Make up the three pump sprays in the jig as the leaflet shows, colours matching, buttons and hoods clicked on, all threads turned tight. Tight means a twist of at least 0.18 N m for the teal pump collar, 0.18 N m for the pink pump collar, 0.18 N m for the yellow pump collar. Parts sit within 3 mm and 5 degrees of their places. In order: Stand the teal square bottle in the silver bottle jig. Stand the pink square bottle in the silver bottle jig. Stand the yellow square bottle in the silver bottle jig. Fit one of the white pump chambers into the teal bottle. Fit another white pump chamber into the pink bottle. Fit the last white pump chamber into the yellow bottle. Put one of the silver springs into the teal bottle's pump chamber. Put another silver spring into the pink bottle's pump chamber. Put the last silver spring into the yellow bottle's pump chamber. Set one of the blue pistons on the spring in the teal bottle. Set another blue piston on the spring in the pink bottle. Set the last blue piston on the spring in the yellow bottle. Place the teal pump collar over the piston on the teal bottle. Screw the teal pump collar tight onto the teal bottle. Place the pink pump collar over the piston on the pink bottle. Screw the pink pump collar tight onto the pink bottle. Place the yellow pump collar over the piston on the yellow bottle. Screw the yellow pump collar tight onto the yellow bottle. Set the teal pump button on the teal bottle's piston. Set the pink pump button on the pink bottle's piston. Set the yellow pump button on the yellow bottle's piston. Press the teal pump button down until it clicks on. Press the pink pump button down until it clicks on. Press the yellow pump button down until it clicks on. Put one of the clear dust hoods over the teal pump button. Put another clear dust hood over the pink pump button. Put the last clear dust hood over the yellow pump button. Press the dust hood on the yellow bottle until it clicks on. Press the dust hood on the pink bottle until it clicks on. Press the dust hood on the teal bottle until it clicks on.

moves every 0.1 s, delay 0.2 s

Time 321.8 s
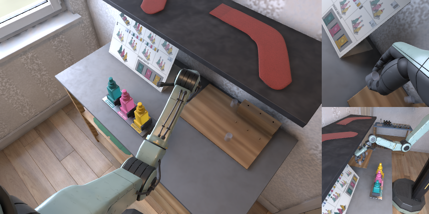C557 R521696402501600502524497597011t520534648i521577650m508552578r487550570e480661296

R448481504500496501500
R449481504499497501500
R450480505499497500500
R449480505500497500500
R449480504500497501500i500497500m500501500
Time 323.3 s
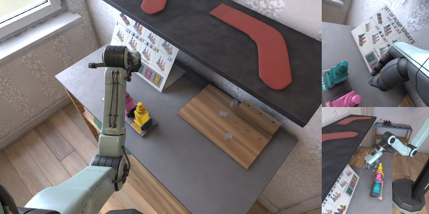C557 R465675407500600502512498599000t520544649i522565651m508552590r487548579e460662301

R540514490t500490500i498514500
R547517489t500489500i498512500
R550518488500499500500t500490500i499510500
R550519488t500493500
R550519488
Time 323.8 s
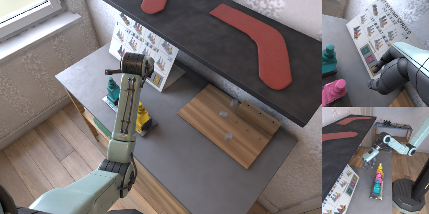C557 R483682402500600502512498599016t519532649i520581650m508552590r487548580e468664295

R551518488499500500500
R551516488
R551515489
R552513489500499499500
R552511490
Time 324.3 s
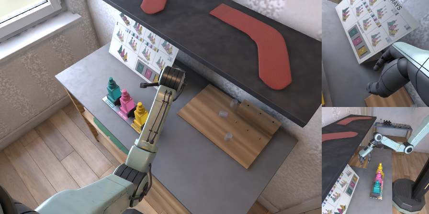C557 R511692396500600501511499599023t519527649i520586650m508552590r487548580e478664292

R553508491
R554506491500500500500
R554504492
R553504492499499499500
R553505492
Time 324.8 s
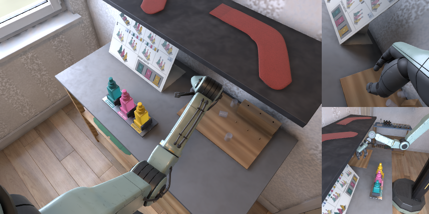C557 R538697391500600501510499600023t519527649i520586650m508552590r487548580e489660293

R553505492
R548505492
R539505493
R523504496
R508501499
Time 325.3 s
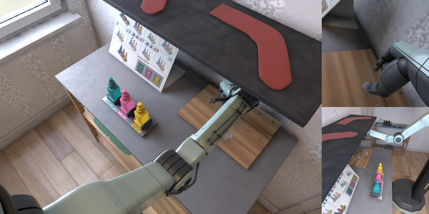C557 R569700386500600500508500600023t519527649i520586650m508552590r487548580e509646297

hold
hold
R495502501499501495500
R491503501498502490500
R488504501498503486500
